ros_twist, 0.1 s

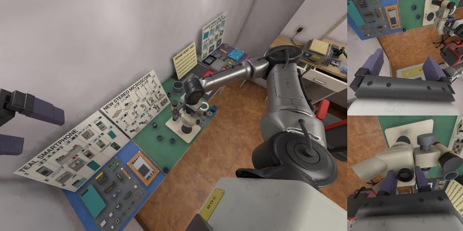R 353 -337 279, -2 -1 -100, 100 4 -2, 44. L 460 83 613, -16 -22 -96, -26 -93 26, 94. Base. Camera 203 -47 832, 31 -34 -89, -74 -68 0

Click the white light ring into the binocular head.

right_twist: {linear: {x: 0.032, y: -0.010, z: 0.069}, angular: {x: 0.00, y: 0.00, z: 0.00}}
right_gripper: {position: 0.044}
left_twist: {linear: {x: 0.000, y: 0.000, z: 0.000}, angular: {x: 0.00, y: 0.00, z: 0.00}}
left_gripper: {position: 0.094}
cmd_vel: {linear: {x: 0.000, y: 0.000}, angular: {z: 0.00}}
